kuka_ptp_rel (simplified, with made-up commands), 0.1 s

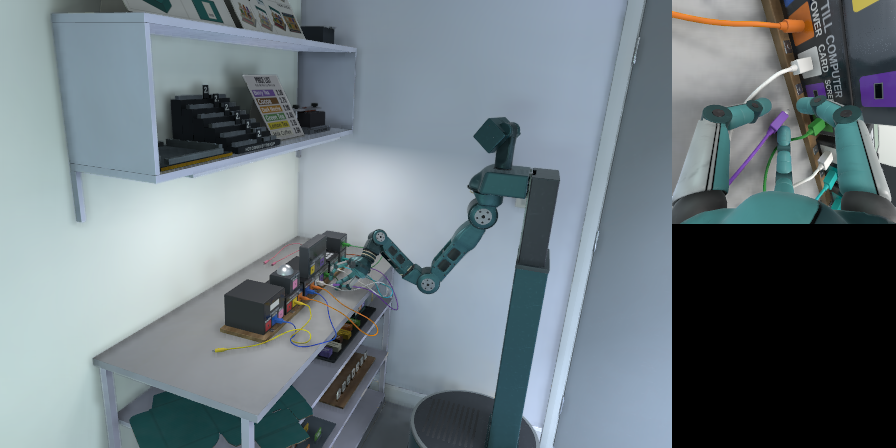R joints -10 24 109 39 -107 57, 586 176 871, 72 24 -65, 58 -72 38, 36, tips 0 -26 152, 23 13 152, -24 14 153. Torso joints 556. Base. Camera -74 1833 1671, 36 -88 -30, -92 -39 4

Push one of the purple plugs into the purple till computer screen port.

GRIP(37.6)
